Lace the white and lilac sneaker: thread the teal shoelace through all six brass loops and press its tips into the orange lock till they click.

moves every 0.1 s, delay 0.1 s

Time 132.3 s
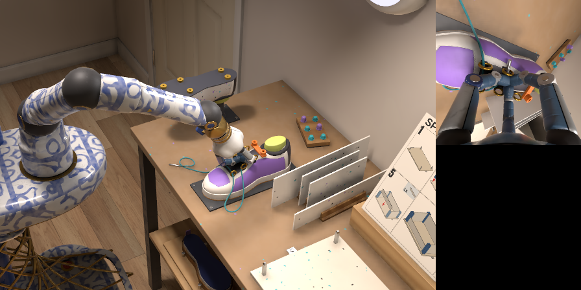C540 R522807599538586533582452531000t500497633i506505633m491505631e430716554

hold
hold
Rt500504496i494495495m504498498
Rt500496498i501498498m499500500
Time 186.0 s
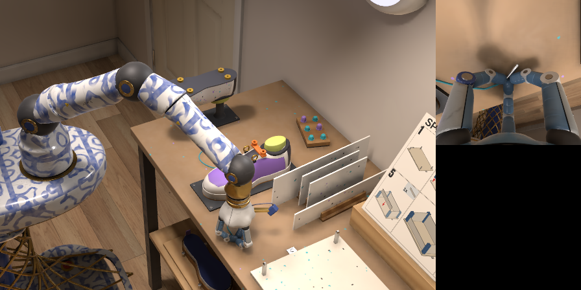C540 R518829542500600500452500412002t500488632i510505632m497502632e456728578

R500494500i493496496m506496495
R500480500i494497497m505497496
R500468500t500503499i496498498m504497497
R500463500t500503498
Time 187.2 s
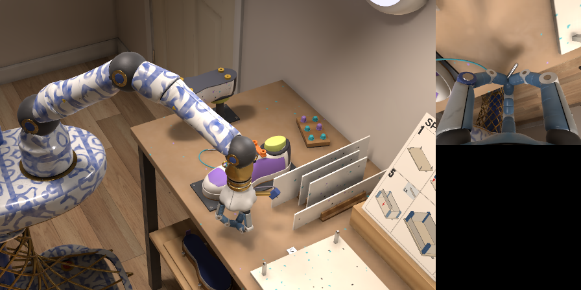C540 R518814542500600500452500412001t500489632i509505632m497503633e452722580

hold
hold
hold
hold
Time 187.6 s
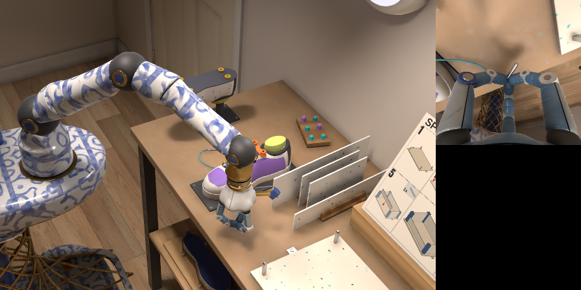C540 R518814542500600500452500412001t500489632i509505632m497503633e452722580

hold
R504491505500490500500
R509481511500478500500
R514472516500469500500
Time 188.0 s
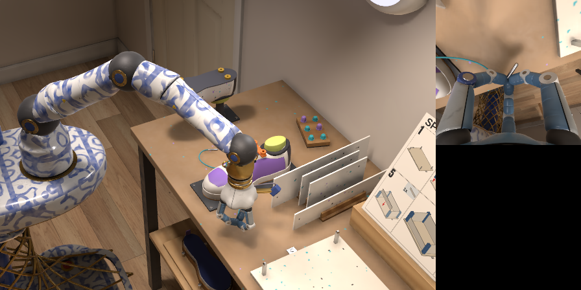C540 R519812543500600500461500408001t500489632i509505632m497503633e452721580

R516468519500463500500
R517467522500459499500
R516468525499458498500
R513473529498458497500
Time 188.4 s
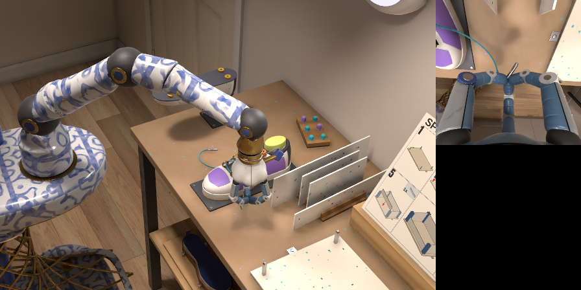C540 R526799552501600500514500401001t500489632i509505632m497503633e451719581

R509480535498459495500e487483508
R504488541497460492500
R501494545495461490500
R499497548493461489500t500504498i496497497m505496496
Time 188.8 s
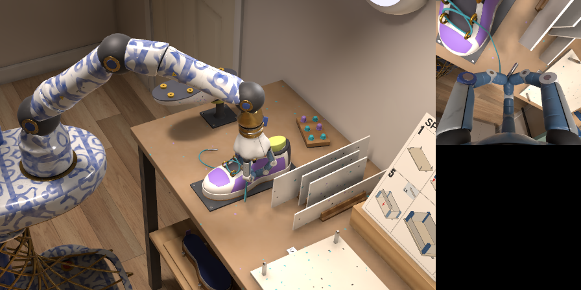C540 R529792567511599499567492426001t500489632i509505632m497503633e446712585

R498499548492462488500i495497497
R498501543490463488500i496497497m505497496
R498503538489465487500
R499507529487468487500
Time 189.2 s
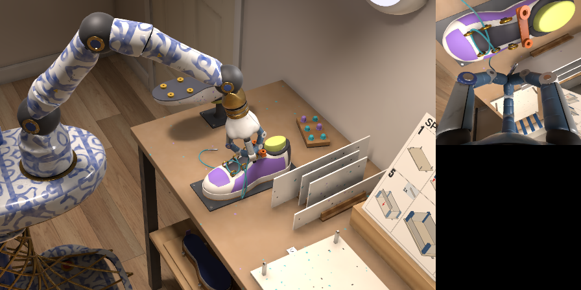C540 R528792586529596497592471474001t500489632i509505632m497503633e435702591

R499511520487472486500
R500514512489478488500
R500514506491485490500
R501513503495491494500
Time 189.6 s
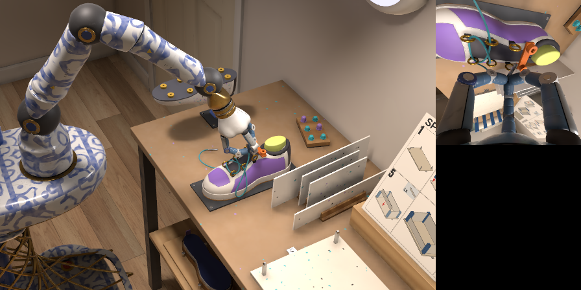C540 R528796594548588496587453515001t500489632i509505632m497503633e429698594

R501510502498496497500
R501506501499499499500
hold
hold
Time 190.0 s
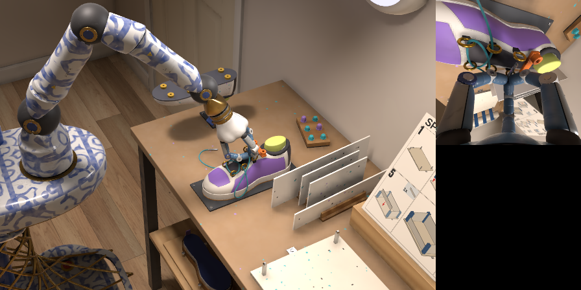C540 R529800595552585496584450522001t500489632i509505632m497503633e430698595

hold
hold
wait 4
R501500501498497499500
R501501503496495499500
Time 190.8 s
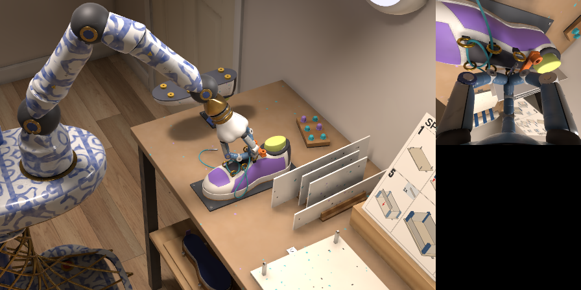C540 R529800595552585496584450522001t500489632i509505632m497503633e430698596

R501501504495495499500
R501501504496495499500
R501501504499495500500
R500502504502496501500
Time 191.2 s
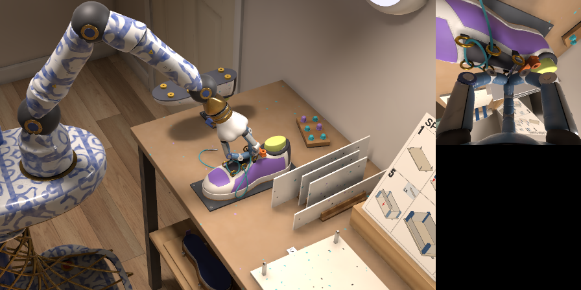C540 R530800596554584495581450531001t500489632i509505632m497503633e430698597

R500503504505496501500
R500502505507496500500
R500500503505497500500
hold
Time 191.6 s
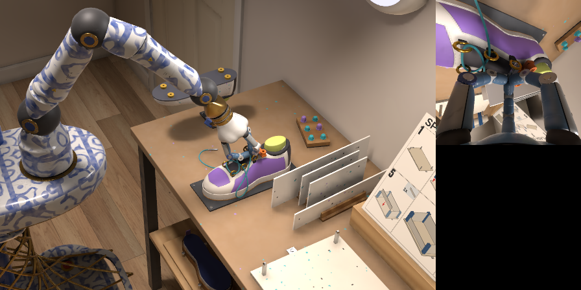C540 R530801598553585504580449532001t500489632i509505632m496503633e431699591

hold
hold
hold
hold
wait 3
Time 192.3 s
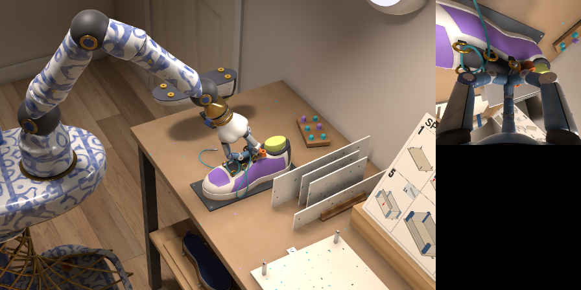C540 R529801599553585505579449532001t500489632i509505632m496503633e431699590

R500501501503498501500
R500501503507496503500
R500501503510495504500
R501501504512494505500
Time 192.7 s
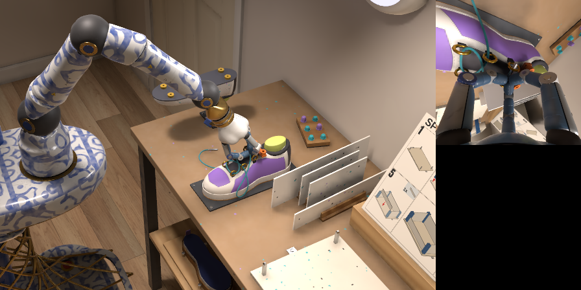C540 R529801600550586511580449532001t500489632i509505632m496503633e431701586

R501501504511494504500
R501501504510494503500
R500500503506496502500
hold
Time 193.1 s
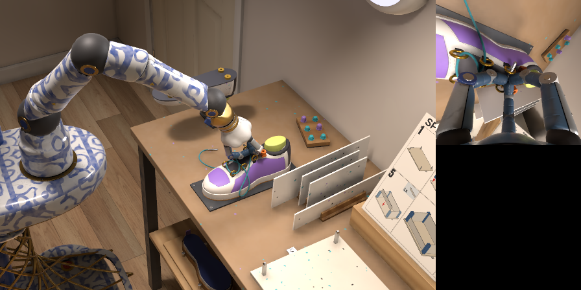C540 R529802602544586527580449531001t500489632i509505632m497503633e433706573

hold
hold
hold
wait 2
Rt500502498i498499498m502498497
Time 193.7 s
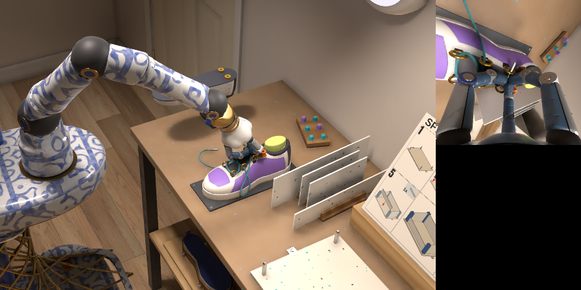C540 R529802602543586528580449531001t500489633i509505632m496503633e433706572

Rt500499499i501501499m496502499
Rt500497500i503502500m492504500
Rm491504500
Ri503501501m494503501
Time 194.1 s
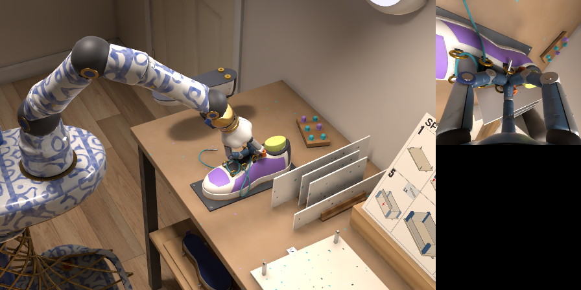C540 R529802602543586528580449531006t500488632i510506632m492505632e433706572

hold
R499496499500501501500
R498492499500503502500
R497490500501507504500
